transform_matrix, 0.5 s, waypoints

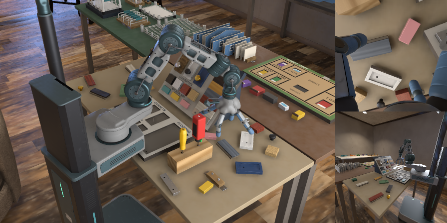R 467 -290 98, -1 2 -100, 97 24 -1, 119, tips 0 -69 157, 124 0 138, 0 69 157, -124 0 138. Base. Camera -656 -1077 1137, 57 59 -58, 71 -70 -1
matrix: -0.237 0.971 -0.012 0.467 0.971 0.237 0.023 -0.290 0.026 -0.006 -1.000 0.098; gripper: 0.119; thumb: 0.000 -0.069 0.157; index: 0.124 0.000 0.138; middle: 0.000 0.069 0.157; ring: -0.124 0.000 0.138
base: 0.000 0.000 0.000

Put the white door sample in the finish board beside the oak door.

matrix: -0.528 0.849 -0.014 0.543 0.849 0.528 0.022 -0.364 0.026 0.000 -1.000 0.058; middle: 0.000 0.069 0.158; ring: -0.124 0.000 0.139
